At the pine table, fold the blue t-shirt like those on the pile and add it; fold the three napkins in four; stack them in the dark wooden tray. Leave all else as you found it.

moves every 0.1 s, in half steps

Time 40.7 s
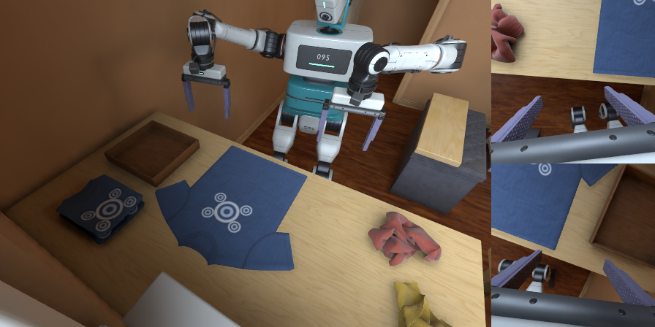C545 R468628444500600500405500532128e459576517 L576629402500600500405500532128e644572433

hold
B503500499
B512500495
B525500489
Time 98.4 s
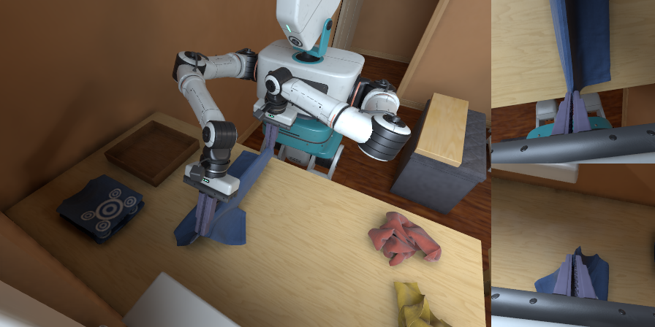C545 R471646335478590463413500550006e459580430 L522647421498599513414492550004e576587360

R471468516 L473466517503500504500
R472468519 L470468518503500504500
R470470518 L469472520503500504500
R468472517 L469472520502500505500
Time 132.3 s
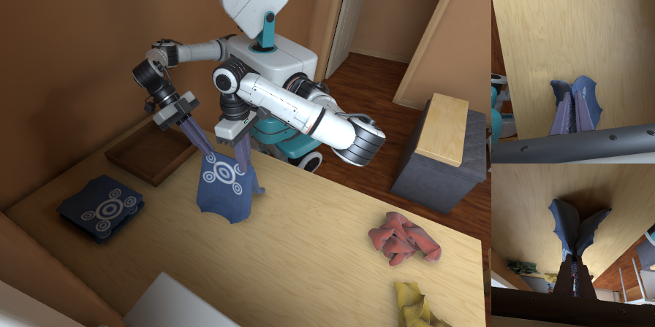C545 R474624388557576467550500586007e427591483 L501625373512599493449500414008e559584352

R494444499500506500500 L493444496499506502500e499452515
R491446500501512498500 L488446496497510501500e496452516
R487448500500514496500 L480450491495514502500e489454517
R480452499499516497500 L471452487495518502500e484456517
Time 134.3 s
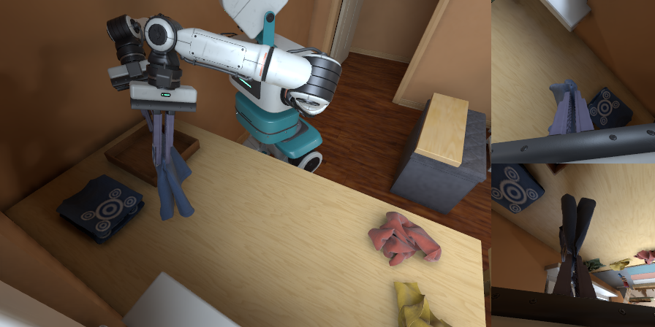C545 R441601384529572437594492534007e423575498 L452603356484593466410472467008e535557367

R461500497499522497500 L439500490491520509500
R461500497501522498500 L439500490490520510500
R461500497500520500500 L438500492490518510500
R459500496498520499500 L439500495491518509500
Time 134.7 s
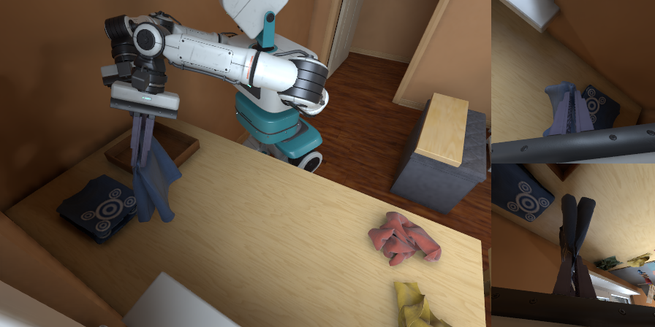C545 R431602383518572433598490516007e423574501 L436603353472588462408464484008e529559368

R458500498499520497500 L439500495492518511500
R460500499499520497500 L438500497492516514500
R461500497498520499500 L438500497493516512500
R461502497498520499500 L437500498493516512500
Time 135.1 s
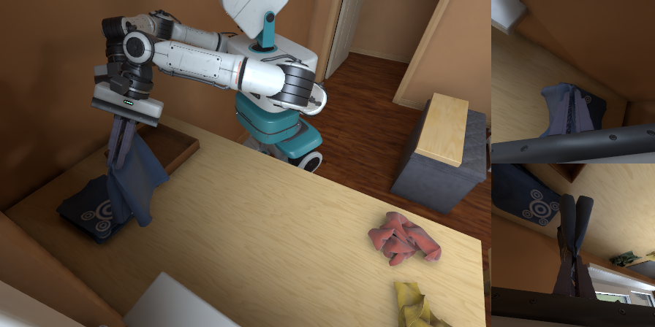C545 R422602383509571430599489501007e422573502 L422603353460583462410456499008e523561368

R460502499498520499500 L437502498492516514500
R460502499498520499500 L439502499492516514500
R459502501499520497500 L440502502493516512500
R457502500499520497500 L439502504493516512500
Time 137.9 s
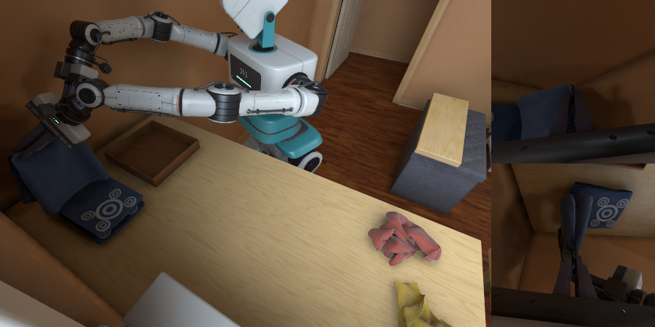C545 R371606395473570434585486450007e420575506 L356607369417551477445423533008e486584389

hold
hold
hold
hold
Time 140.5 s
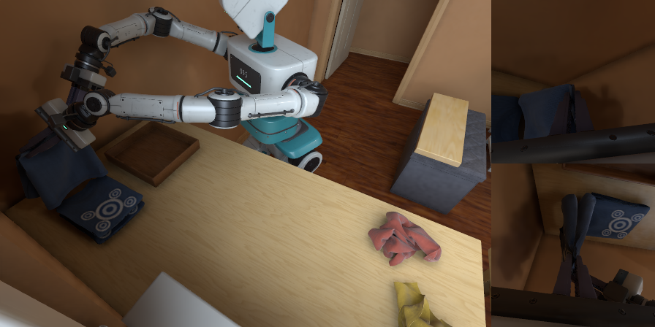C545 R369612401464570438586500450007e419572513 L354613375413547483450418529008e487587387

R531508480503500499500 L529508479498506490500
R534504479 L534504479498506490500
R534506479 L534504479500504491500
R531510480 L531510480500504491500e522488476
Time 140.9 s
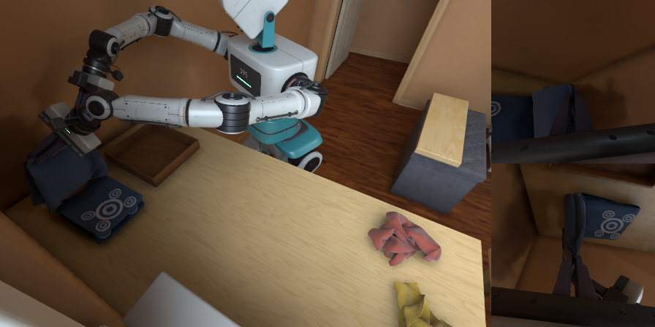C545 R376613396464571439586500449007e420571510 L361614370416553486446422532008e492586380

R529514479501500498500 L529514479499504493500
R529518479 L529518479499504493500
R526522480 L528522481498504492500
R526524482 L525524484498504492500
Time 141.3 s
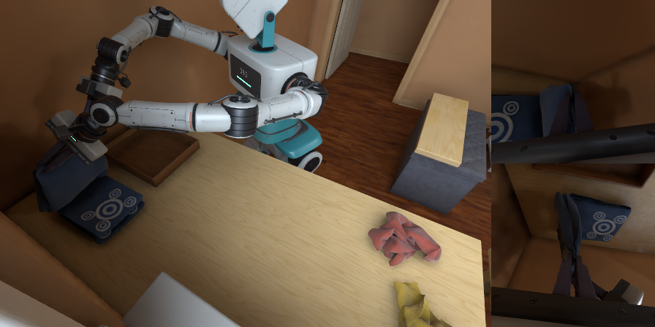C545 R383617392465571439586500450007e422571507 L368619366419557488442426534008e497585375

R525524484503500499500 L523526483500504491500
R525524484 L524526481500504491500
R526524482 L526524482499502493500
R525526484 L525524484499502493500
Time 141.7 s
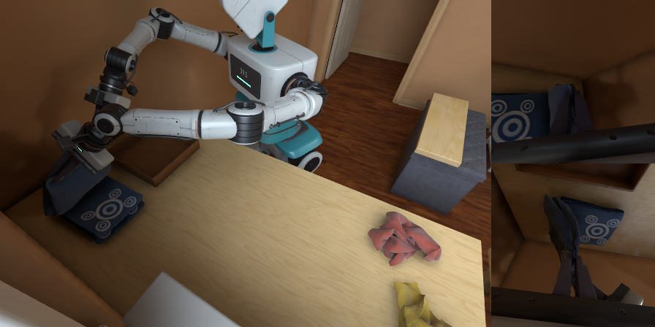C545 R388623388465572440586500449007e423571503 L373624362423562490439430536008e500586371

R525526484502500501500 L525526484499504493500
R523526483 L523526483499502493500
R523526483502500501500 L523526483499502493500
R522528484 L523528483499502493500
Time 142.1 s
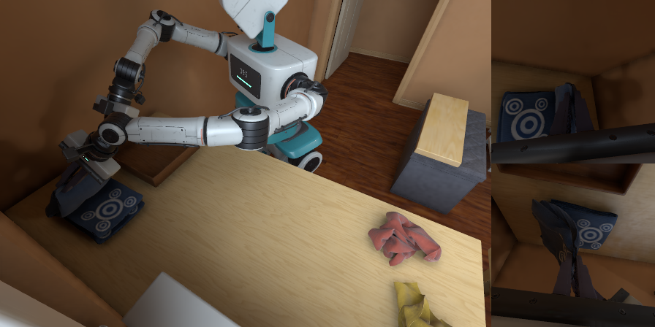C545 R393629384464572441586501449007e424572499 L378630358426566491436433537008e503588368

R522528484502500501500 L522530484501504494500
R523528483 L522528484500504496500
R522528484502500501500 L522526484498502495500
R522528484 L522528484499502493500
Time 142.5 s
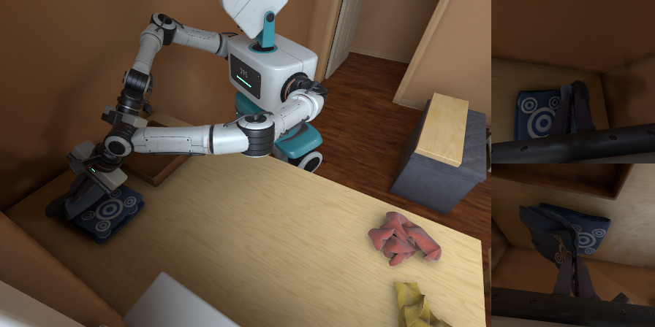C545 R398635381464573442586503450007e426573495 L383636355429570492434436539008e506590365

R519528485 L521530486499502493500
R522528484502500501500 L520530484499502493500
R522528484 L521528482499502493500
R520528484501500503500 L520528484500502496500
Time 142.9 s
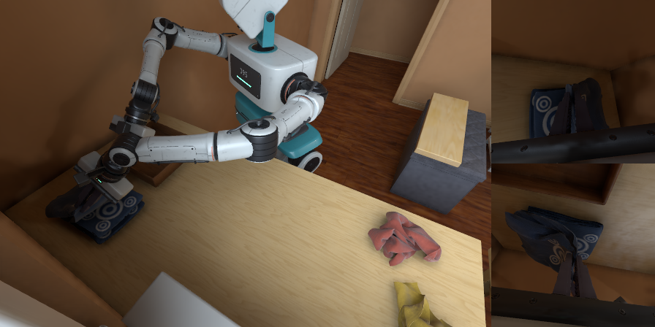C545 R403641378464573443586503449007e427575490 L387642352432573493431439540008e508592363

R519528485501500503500 L521530486500502496500
R522530484502500501500 L522530484499502493500
R520530484502500501500e516506474 L520528484499502493500
R520530484502500501500 L520530484500502496500
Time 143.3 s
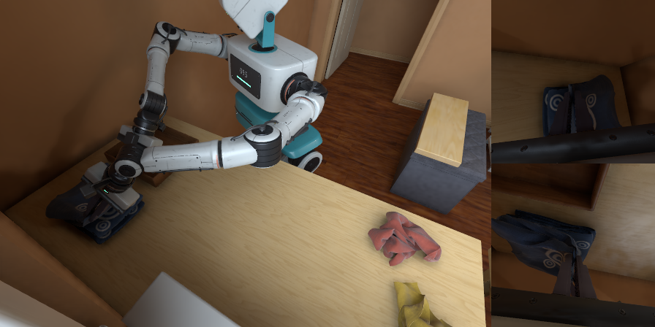C545 R408648374462573444586505450007e430577485 L392650348435576494429443541008e511595361

R519528485502500501500 L520530484500502496500
R516526488502500501500 L516526486498502495500
R512520490502500501500 L512520490
R510514494502500501500 L511516492499500497500
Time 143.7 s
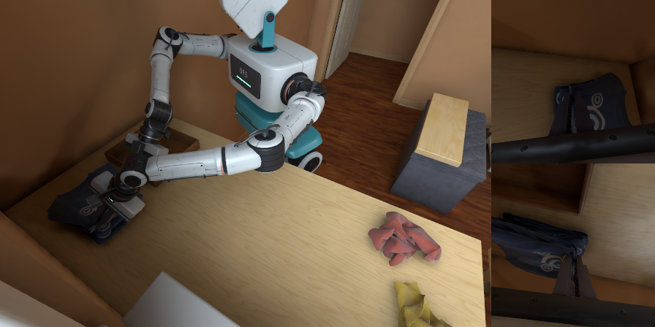C545 R411653371462574445586507450007e433580480 L396655345437578495428445542008e513597360

R507510495 L507510495499500497500
R504506497 L504506497
hold
hold
hold
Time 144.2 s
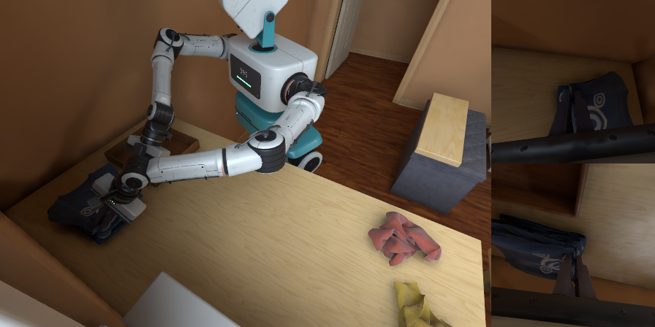C545 R412654371462574445586507450007e433581479 L397656345438578495428445542008e513598360

hold
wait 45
R499488502 L499490502501500498500
R498476504 L498476504
R497456505 L497456505
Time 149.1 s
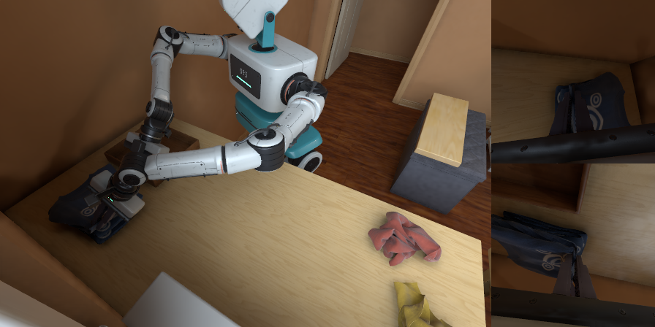C545 R412651371462574445586507450007e433579480 L396652345438579495427446542008e512597360

R496442507 L496440507501502498500
R496434507500498500500 L496434507503500499500
R500436504502496501500 L499434506
R502436505502496501500 L503436504501498498500
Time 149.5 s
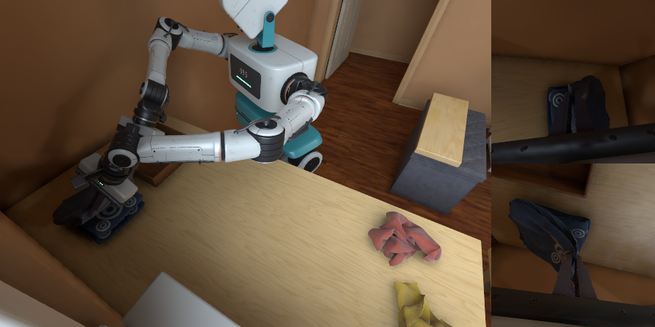C545 R411636373463574444587507451007e433574484 L396638346439579496427446541008e512591361

R503436504501496503500 L505434503501496498500
R503436504501494503500 L506434501501494498500
R504436502 L510436498e502462510
R505436503500494500500 L512436499501496498500
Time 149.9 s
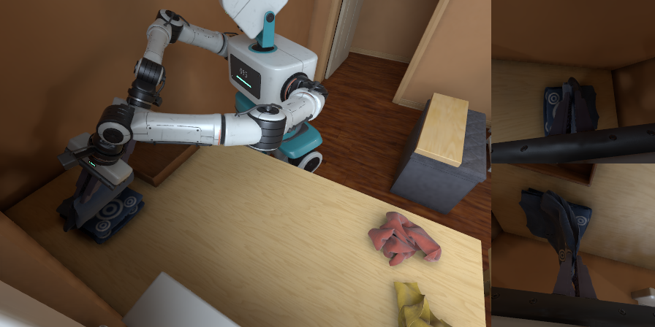C545 R412622373464574444589509455007e434568486 L398623347440580494425446538008e511583363

R505436503501492503500 L512438499501494498500
R504444505502490505500 L514446499501492498500
R506454501503488506500 L519454499504488497500
R508466498504484509500 L523466494504484497500
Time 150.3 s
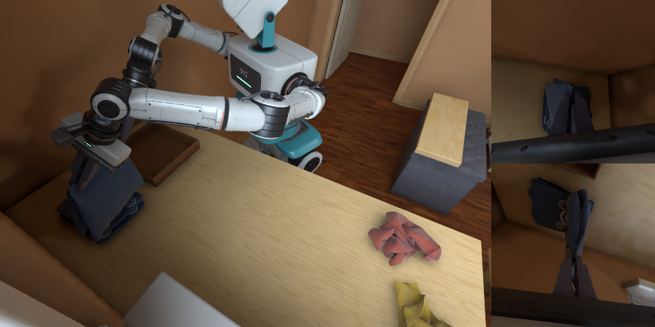C545 R413610374466574442592513463007e435565488 L402612346442581491421447531008e512577365

R512476495505482512500 L527476492503482499500
R514482496507480513500 L532480490503482499500
R517482493507480513500 L538482488503482499500
R518482492507480513500 L543484487505482498500
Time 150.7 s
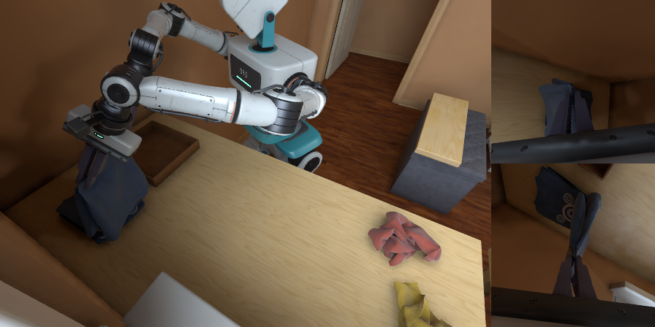C545 R417606373468573440595524478007e436564488 L409608344444581485418447519008e518573363

R521484491507480513500 L545486483505482498500
R522488489506480514500 L545488483503482499500
R519492490506480514500 L546490486503480499500
R519494490507480513500 L544494485504480497500
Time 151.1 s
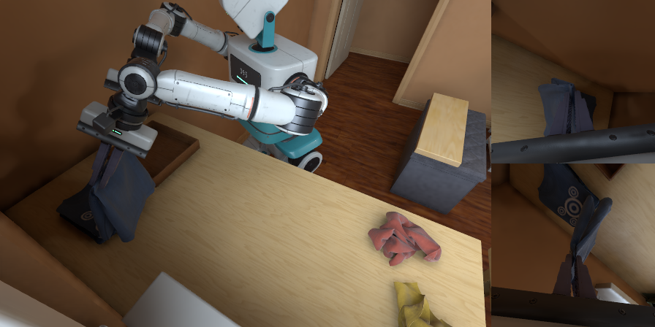C545 R421604371469573439594535494007e437563487 L420605341447582479416447505008e527571361

R517498489504480514500 L540498485505480498500
R516502488501478514500 L536500488504480502500
R513502489500478513500 L534502487502480501500
R512502486500480513500 L533504488502478501500
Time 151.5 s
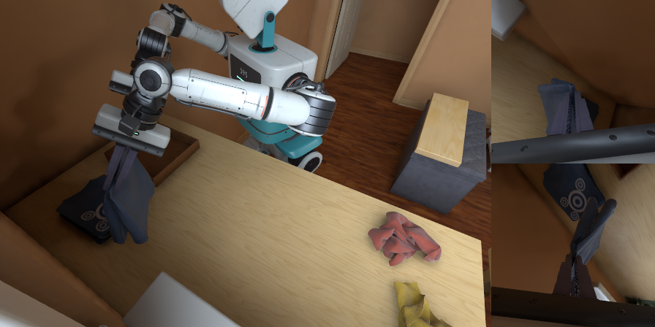C545 R425604368472570435589545510007e437564486 L428605338450582473416446490008e533570359

R510504485500480513500 L533504488502478501500
R512504482500480513500 L534504487502478501500
R510506481500480513500 L534504487502480501500
R510506481500478513500 L534508487502480501500e524494497
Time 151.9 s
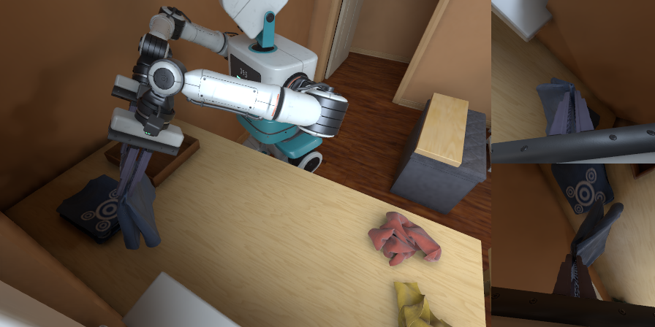C545 R427605364475568431581554523007e436566486 L436606335454582466420445476008e539570358

R510506478499478515500 L533508486504478502500
R510508478499480515500 L533506486504478502500
R510510478500480513500 L534508487502478501500
R508506477500480513500 L533508488502478501500
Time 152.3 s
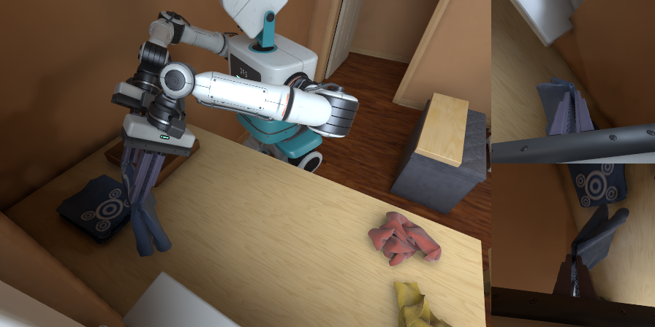C545 R429607359479565426570562535007e436569484 L443608332459582460426444462008e544570357

R508506477500480513500 L531508489502478501500
R510510478498478512500 L530510491502478501500
R508510477494478511500 L528510490501478503500
R505510478495478509500 L525510491501476503500
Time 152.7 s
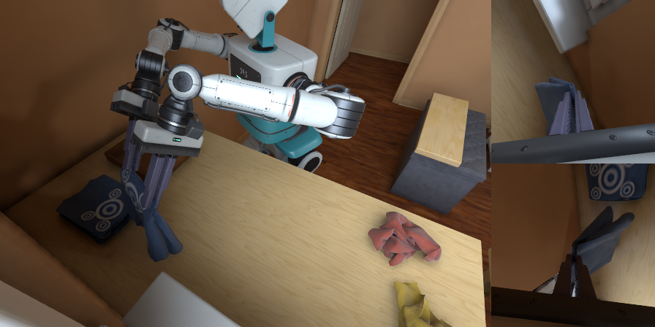C545 R431609354486561422557569544007e435573481 L450610330465581454435443449008e547570357

R508510477495478509500 L525510491501476503500
R507512474494478508500 L524512493501476503500
R507514474494478508500 L526514494499476502500
R505516473494476508500 L523518494499478502500
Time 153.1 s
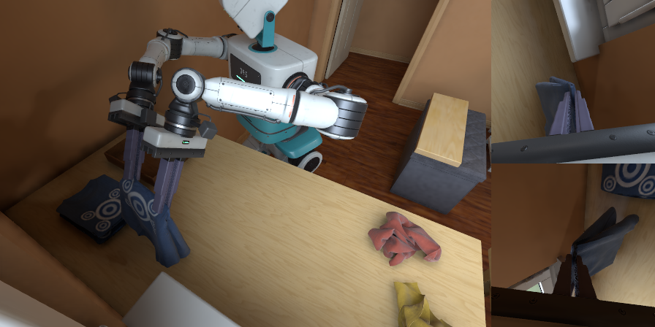C545 R433612348496557418544574550007e434581479 L455613328472581448447442439008e548570356

R505516473494476508500 L524518493501478503500
R506514476495480509500 L521516495501480503500
R504512480496484507500 L515510497502484501500e501494503
R503508486495490504500 L511508497500488500500
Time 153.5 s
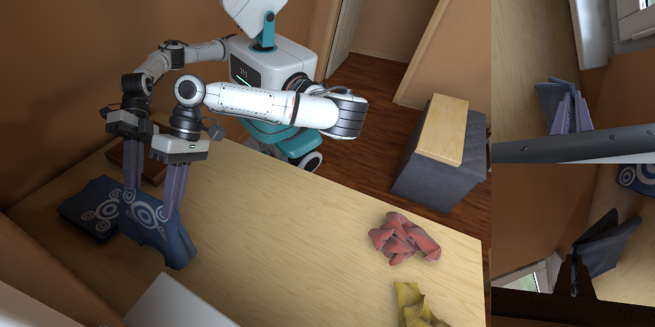C545 R434614344505555416534578553007e435589474 L459616327477581445456442432008e548571356

R500506491496494503500 L508506498500492500500
R500504496499496502500 L504504500500496500500
hold
hold
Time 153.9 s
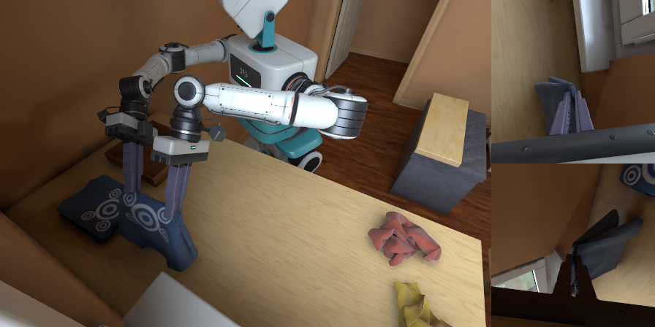C545 R434615342507554416531579553007e436590473 L460617327480581444459441430008e548570356

hold
hold
hold
hold
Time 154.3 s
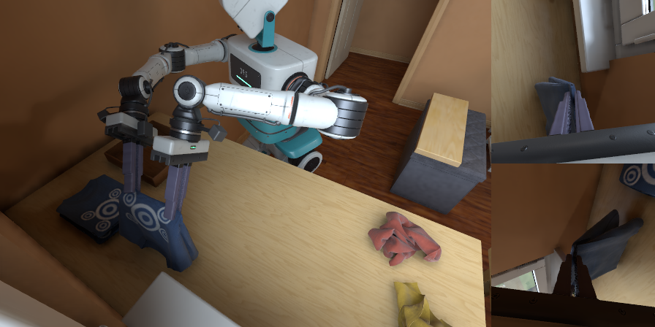C545 R434615343507554416531579553007e436590473 L460617327480581444459441430008e548570357

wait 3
R500506500 L500506500
R500516500 L500516500
R503528504503498499500 L503528504
R507532508505498496500 L507532508503498499500
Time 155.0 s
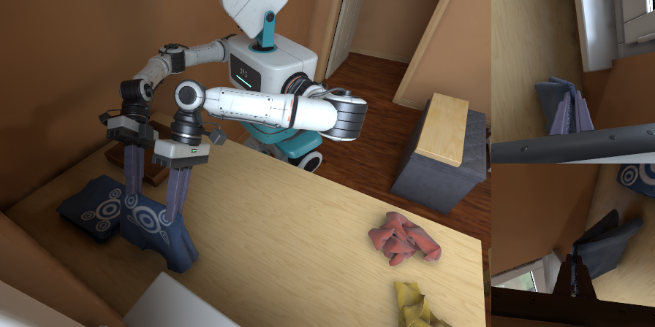C545 R434619343507554416531578554007e435592474 L460620327479581444459441430008e548572356

R514522521506498494500 L514522521505500498500
R521510534508498493500 L519510533505500498500
R522504539508498493500 L522504539504500497500
R522506539508496493500 L525506538505500496500
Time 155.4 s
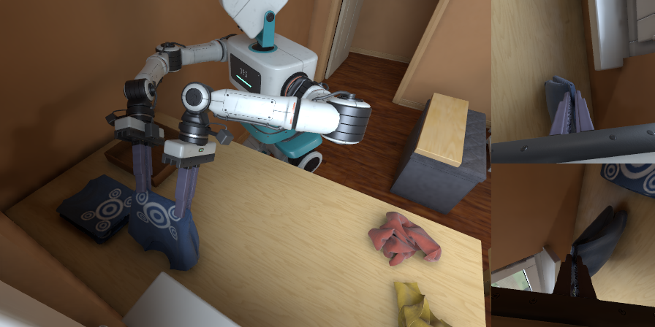C545 R437622348511558419534574558007e431591478 L463624333480582447458444429008e551573355

R521512536509496491500 L523512537506500497500
R522518535509498491500 L521516536506500497500
R522522535508498493500 L521522534506500497500
R519526533508498493500 L519526533506500497500e506500501
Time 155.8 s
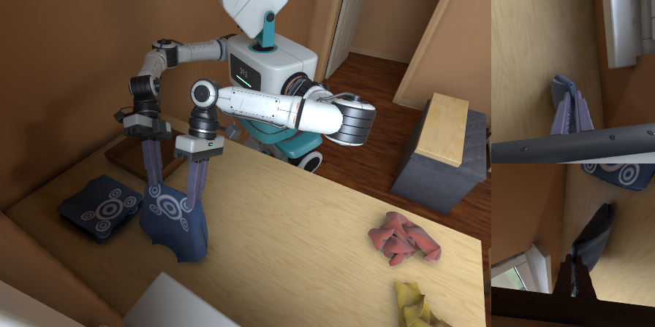C545 R442626357516562423537568563007e427591484 L469627342483585451457448426008e553574355

R520528531509498491500e489500517 L518528530507498495500
R518528530509498491500e490500515 L518528530507498495500
R518528530508498493500e489504517 L518528530506500497500
R518530530508498493500e489506517 L518528530506500497500
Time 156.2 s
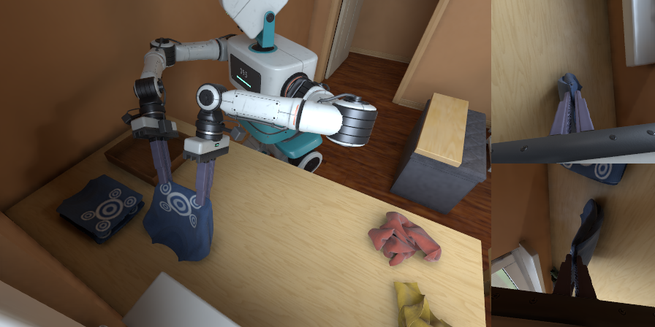C545 R446631363520566427540562567007e424591487 L472633348485588454456453424008e554574355

R519530528508498493500 L518530530506500497500
R517530527507498495500 L517532527505500496500
R517532527507498495500 L515532526504500497500
R514532528508498493500 L515530526505500498500
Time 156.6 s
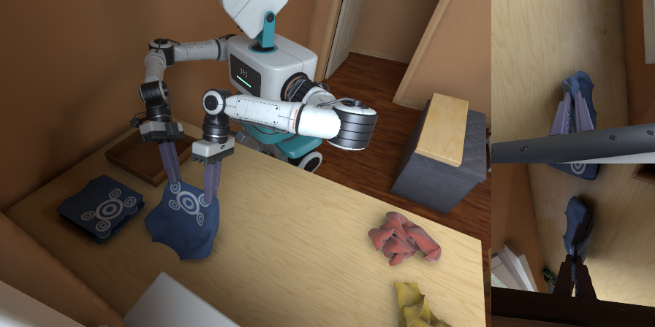C545 R450639370525569432542556572007e422593491 L476640355487590458454457422008e554576354

R515532526508498493500 L517532527506500497500
R518532526508498493500 L517534527506500497500
R515534526507500495500 L515532526505500496500
R515534526507500495500 L516532525505500496500
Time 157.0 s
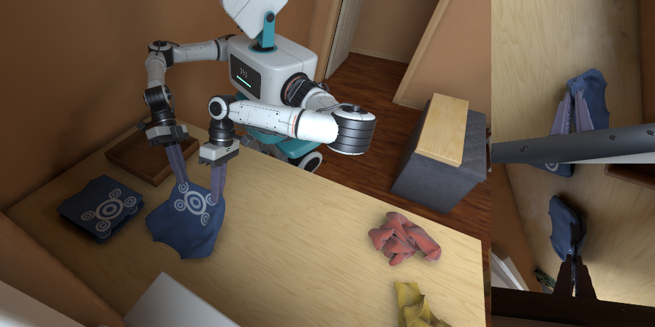C545 R454646376528572436544549575007e420595493 L480648361490592461453461420008e554578353

R515534526508498493500 L515534526506500497500
R515532526511498492500 L515534526506500497500
R515534526512500490500 L516534525506500497500e496504500
R516534525512500490500 L515534524506500497500
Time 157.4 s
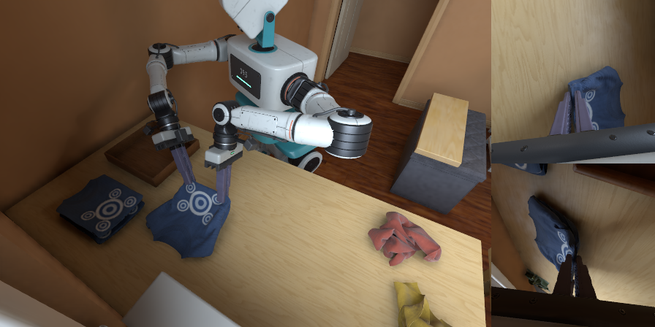C545 R457652382532574441546542578007e419599495 L483654366492593465452465419008e553580353

R516534525513498493500 L514532525506500497500
R515534524513498493500 L516534525506500497500
R514530521511500492500 L514530521506500497500
R509524516508500493500 L508524518505500498500
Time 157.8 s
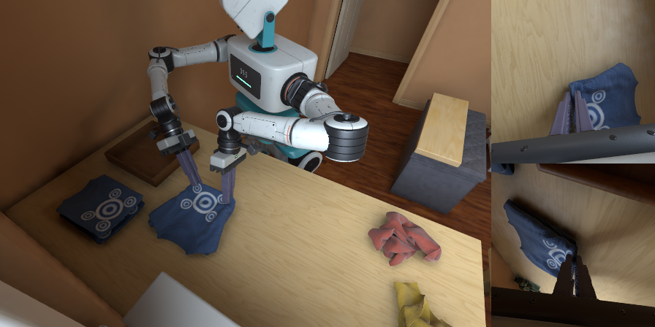C545 R460661387538577449548531582007e419602495 L487662372494595470452471418008e552582352

R507518513505500496500 L507518513
R504512509504500497500 L505512507503500499500
hold
hold
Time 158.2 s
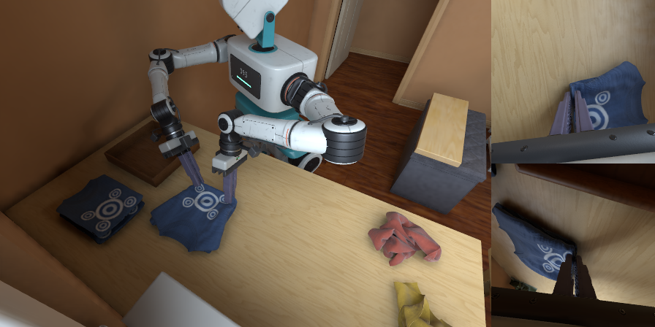C545 R461664389540578451549527583007e418603495 L488665374495596471452472417008e551583352

hold
R500500500
hold
R500500500500500500515 L500500500498500499514
hold
R500498500500500500535 L501500503500500500534
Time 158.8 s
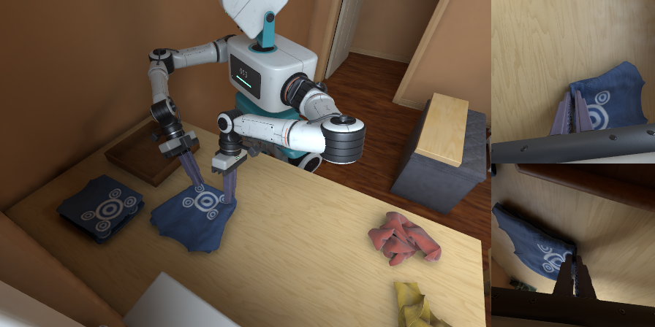C545 R461664389540578451548527583007e418603495 L487665374495595471452472417008e551583352

R502496501 L501498503
R502494501500500500531 L502494501500500500532
R503496504 L503494504
R503496506 L503496506
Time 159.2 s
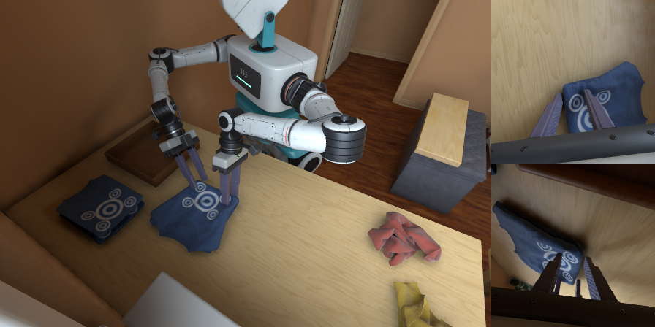C545 R462663390540578451548527583046e418603496 L488664375495595471452472417046e551582352

R504494509 L505494507
R504490509 L504490509
R504486509 L504486509
R505482507 L505482507
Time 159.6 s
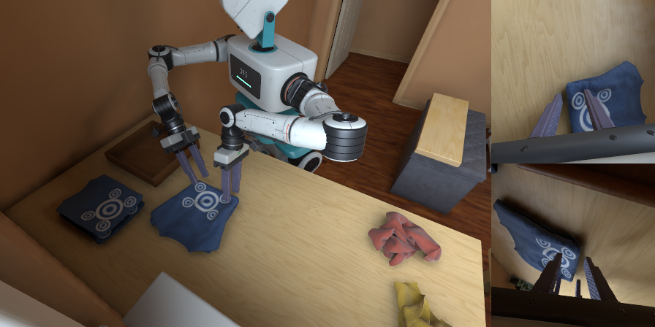C545 R463660392539578451549528583046e417601497 L489662377495595471452472417046e551581352

R503474504 L503474504
R501466498 L498466499e510484503
R495456493 L495456493e513480505
R493454487 L493454487e513484505
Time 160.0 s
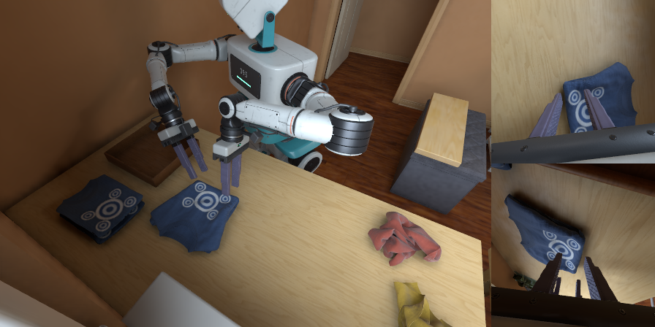C545 R462652391540578451549528583046e418597497 L489653376495595471452472417046e553578353

R496468491 L494470490501500498500
L497490496
L500498500500500500500
hold
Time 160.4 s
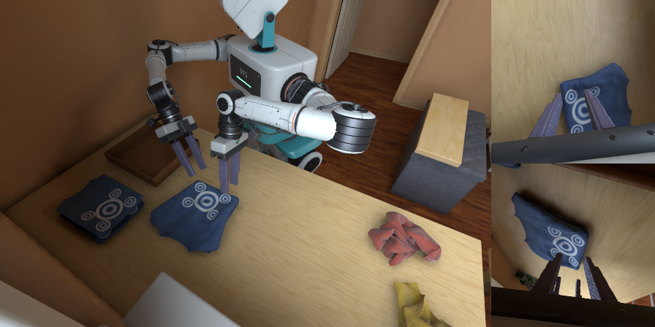C545 R462649390540578451548527583046e418596497 L488651375495596471451473417046e554577354

hold
B499500507
B499500521
R501500498 B500500536
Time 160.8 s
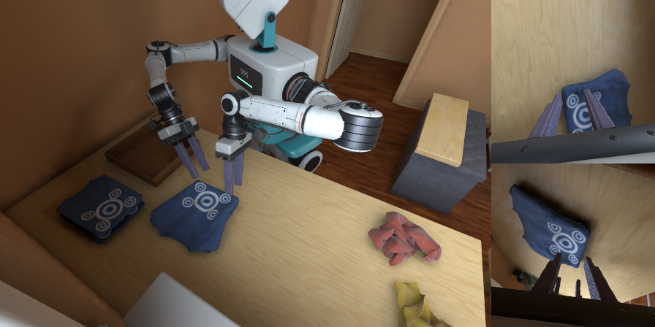C545 R466649388542578453545528585046e418596494 L493651374496596471455472415046e558577355

R502500496 L503502499 B501500549
B500500559
L503500499 B500500565
R502500501 B500500568
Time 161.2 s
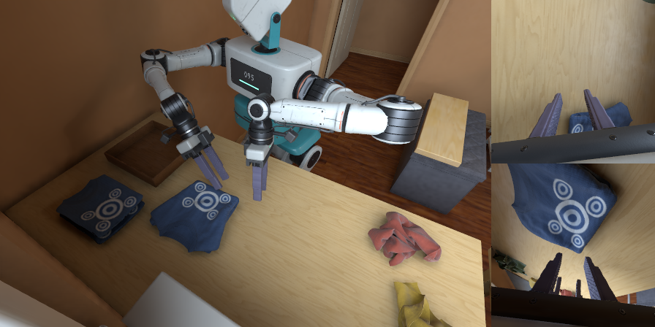C545 R486649377550578462528527592046e418596474 L515651368502596471472472408046e580578361

B500500568
R500500500 B500500563
B500500554
B500500543
